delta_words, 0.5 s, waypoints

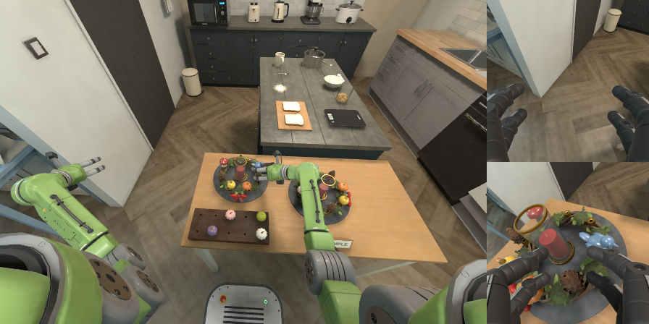R 74 672 498, -62 60 50, 76 32 57, 45, tips 18 -30 146, 18 31 146, -18 32 147, -18 -31 146. L -642 566 429, -36 58 73, 89 0 45, 108, tips 18 62 147, 18 -62 147, -18 -62 147, -18 62 147. Base. Head 3 50. Camera 1600, 0 77 63, 100 0 0

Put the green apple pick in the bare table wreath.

R right 60 up 79 away 15 tipaway 6 cw 9 tipright 6 open 1t500500500i500500500m500500500r500500500 L right 94 down 5 away 60 tipnear 2 cw 5 tipright 1 close 21t500491501i500520500m500520500r500480500 B500500500
